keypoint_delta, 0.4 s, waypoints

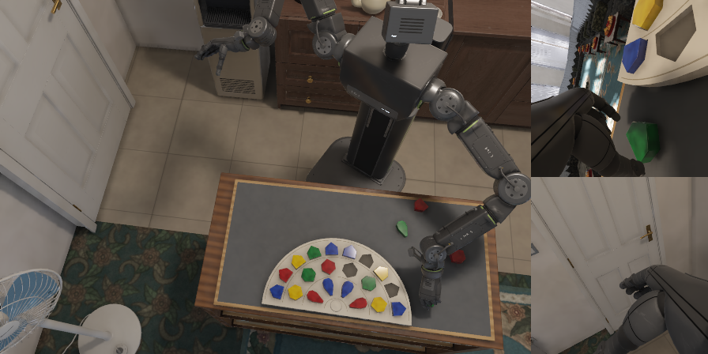R -235 1102 889, -59 53 -61, -69 6 72, 81, tips 13 -10 103, 18 89 104, 3 90 105, -11 90 102, -24 88 86. L 476 1518 232, 43 88 -22, 45 0 89, 39, tips 13 -4 105, 12 -75 105, 6 -36 62, -8 -33 56, -18 -33 50. Base. Camera 1570, -4 91 41, 100 5 0

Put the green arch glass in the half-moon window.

R500500500 L500516501498501495503501506t500496500i500504500m500499499r500500499l500500499 B500500500
